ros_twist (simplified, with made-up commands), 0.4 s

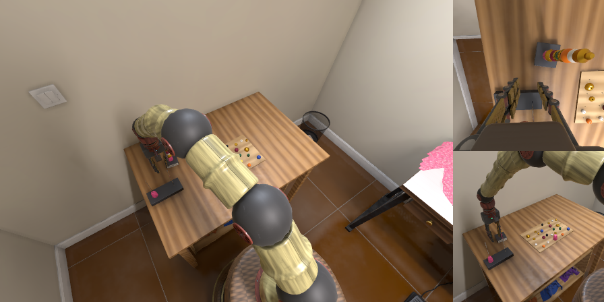R 633 398 109, 0 1 -100, 37 -93 -1, 43. Base. Camera 52 184 977, 57 -11 -81, -18 -98 1

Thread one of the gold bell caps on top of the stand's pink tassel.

twist: {linear: {x: 0.055, y: -0.217, z: -0.025}, angular: {x: 0.00, y: 0.00, z: 0.00}}
gripper: {position: 0.043}
cmd_vel: {linear: {x: 0.000, y: 0.000}, angular: {z: 0.000}}
